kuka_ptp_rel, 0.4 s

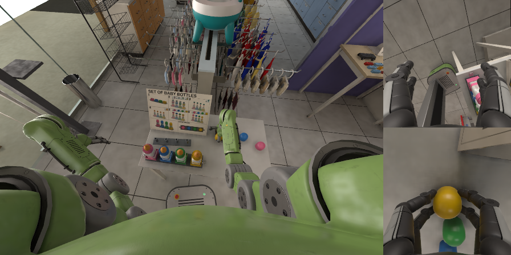R joints 5 2 16 77 141 116 139, 479 -234 21, 0 0 -100, 100 -6 0, 38, tips 19 -27 146, 18 28 146, -18 28 146, -18 -27 146. L joints 45 -25 80 57 120 148 -139, 354 471 216, 0 0 -100, 83 -56 0, 126, tips 18 74 147, 18 -74 147, -18 -74 147, -18 74 147. Torso joints 755. Base. Camera 99 -5 845, 50 -4 -87, -8 -100 0

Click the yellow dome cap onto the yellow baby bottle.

R: PTP_REL {A1 -0.51, A2 -4.17, A3 8.53, A4 5.64, A5 -9.66, A6 15.94, A7 -9.15}
R: GRIP(22.3)
R: SET_thumb({thumb_x 0.2, thumb_y 1.0, thumb_z -0.7})
R: SET_index({index_x 0.0, index_y -1.8, index_z -0.5})
R: SET_middle({middle_x 0.0, middle_y -2.3, middle_z -0.6})
R: SET_ring({ring_x 0.0, ring_y 1.7, ring_z -0.5})
